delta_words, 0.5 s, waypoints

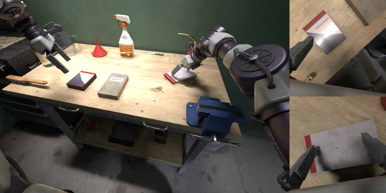R 217 411 630, -25 85 47, 89 1 46, 104. L -368 302 515, 32 94 11, 34 0 -94, 104. Camera 1357, 0 71 70, 100 0 0

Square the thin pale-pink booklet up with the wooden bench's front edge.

R right 2 down 16 near 3 tipleft 1 L right 0
